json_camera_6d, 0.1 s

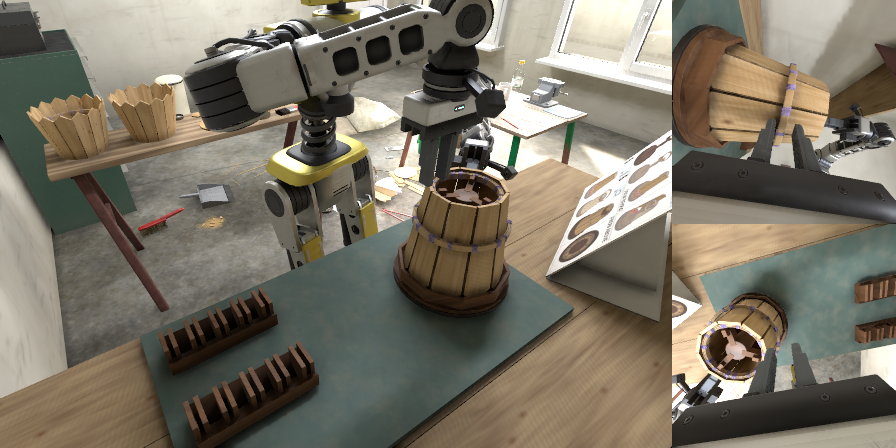R 146 -74 584, 1 81 59, -83 33 -44, 22. L 265 -71 795, -35 56 -75, -1 -81 -59, 24. Base. Camera 568, -1 -81 -59
{"right": {"position": [0.146, -0.074, 0.584], "rotation": [0.550, 0.487, -0.678, -0.835, 0.332, -0.439], "gripper": 0.022}, "left": {"position": [0.265, -0.071, 0.795], "rotation": [0.936, 0.198, -0.291, -0.013, -0.806, -0.592], "gripper": 0.024}, "base": [0.000, 0.000, 0.000]}

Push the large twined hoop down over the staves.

{"right": {"position": [0.131, -0.056, 0.553], "rotation": [0.550, 0.487, -0.679, -0.835, 0.331, -0.439], "gripper": 0.022}, "left": {"position": [0.273, -0.085, 0.814], "rotation": [0.936, 0.199, -0.291, -0.012, -0.807, -0.591], "gripper": 0.024}, "base": [0.000, 0.000, 0.000]}
